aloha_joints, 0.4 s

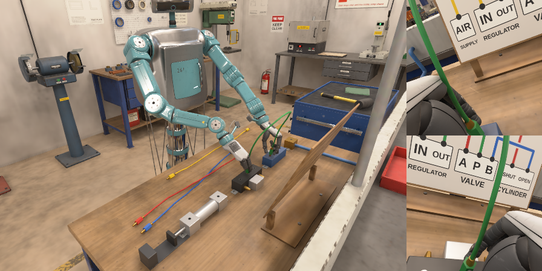R joints 41 15 -45 59 10 -44 72, 628 -159 71, 20 33 -92, 90 -43 4, 2, tips 11 35 123, 19 58 126, 7 45 62. L joints 55 -3 -59 36 14 -44 74, 631 30 73, 9 -29 -95, -95 -32 1, 10, tips 15 -29 124, 15 -65 126, 6 -43 74. Torso joints 437. Base. Camera 1094 -918 653, -62 66 -44, 74 68 -2
[0.951, -0.052, -1.037, 0.633, 0.249, -0.767, 1.294, 0.11, 0.015, -0.029, 0.124, 0.015, -0.065, 0.126, 0.006, -0.043, 0.074, 0.722, 0.263, -0.778, 1.030, 0.167, -0.772, 1.265, 0.02, 0.011, 0.035, 0.123, 0.019, 0.058, 0.126, 0.007, 0.045, 0.062, 0.437, 0.000, 0.000, 0.000]

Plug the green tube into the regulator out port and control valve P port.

[0.961, 0.067, -1.086, 0.688, 0.653, -0.590, 0.879, 0.11, 0.015, -0.029, 0.125, 0.015, -0.065, 0.126, 0.006, -0.043, 0.075, 0.722, 0.262, -0.779, 1.019, 0.166, -0.766, 1.264, 0.00, 0.014, 0.052, 0.118, 0.019, 0.041, 0.119, 0.007, 0.045, 0.063, 0.438, 0.000, 0.000, 0.000]
